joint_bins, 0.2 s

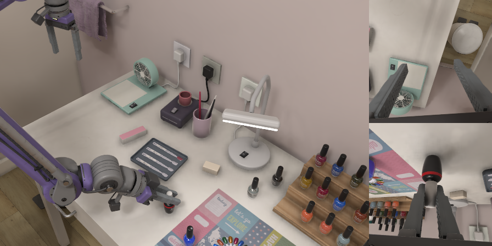R joints 47 26 149 8 38 -1, 338 -601 55, 49 -52 -70, 73 68 1, 16. L joints -25 52 63 -4 82 26, 577 -104 249, 0 0 -100, 0 100 0, 80. Torso joints 266. Camera -223 -849 903, 68 28 -68, 40 -91 3

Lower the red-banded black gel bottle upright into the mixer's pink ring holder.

128 118 118 128 128 128 0 128 128 128 128 128 128 255 128
